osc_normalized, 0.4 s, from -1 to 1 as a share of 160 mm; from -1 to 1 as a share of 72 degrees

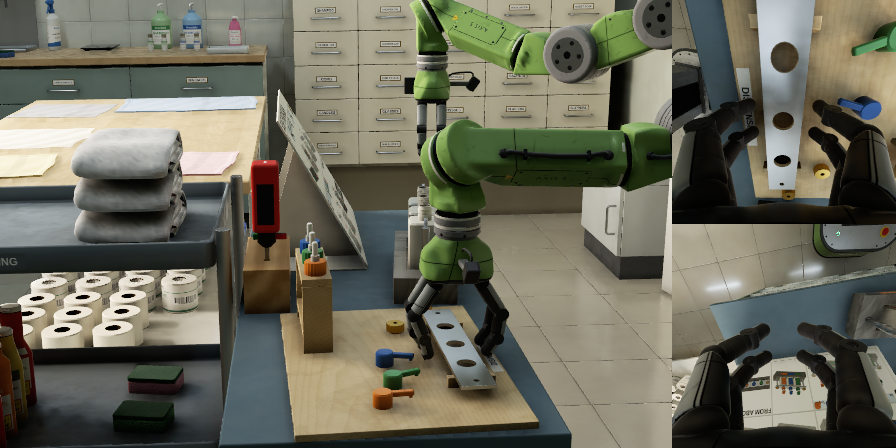R 432 -435 171, 0 0 -100, 0 100 0, 30, tips 18 -23 147, 18 23 147, -18 23 147, -18 -23 147. L 398 234 29, 0 0 -100, 98 19 0, 62, tips 18 39 147, 18 -39 146, -18 -39 146, -18 39 147. Base. Camera 433 1471 519, 9 -96 -26, -100 -9 -1

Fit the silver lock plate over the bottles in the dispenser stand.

[0.000, 0.000, 0.000, 0.000, 0.000, 0.000, 0.52, 0.000, 0.000, 0.000, 0.000, 0.000, 0.000, 0.000, 0.000, 0.000, 0.000, 0.000, 0.000, 0.000, 0.000, 0.000, 0.000, 0.000, 0.000, 0.08, 0.000, -0.019, 0.000, 0.000, 0.020, 0.006, 0.000, 0.020, 0.006, 0.000, -0.018, 0.000, 0.000, 0.000, 0.000]
